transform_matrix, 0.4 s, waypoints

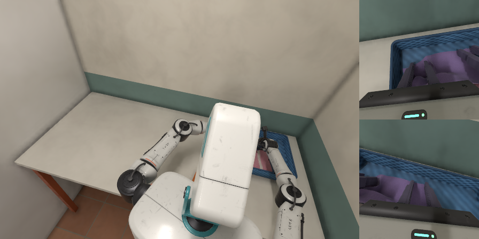R 807 -41 25, 68 35 -64, 46 -89 0, 36. L 728 109 25, 54 19 -82, 33 -95 0, 34. Base. Camera -123 -17 887, 63 36 -69, 55 -83 7
right matrix: 0.570 0.456 0.683 0.807 0.294 -0.890 0.349 -0.041 0.767 0.002 -0.641 0.025; gripper: 0.036
left matrix: 0.773 0.325 0.545 0.728 0.265 -0.946 0.188 0.109 0.576 -0.001 -0.817 0.025; gripper: 0.034
base: 0.000 0.000 0.000

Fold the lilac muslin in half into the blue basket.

right matrix: 0.565 0.451 0.691 0.807 0.286 -0.892 0.349 -0.041 0.774 0.000 -0.633 0.023; gripper: 0.026
left matrix: 0.768 0.325 0.551 0.728 0.262 -0.946 0.193 0.109 0.584 -0.004 -0.812 0.023; gripper: 0.024
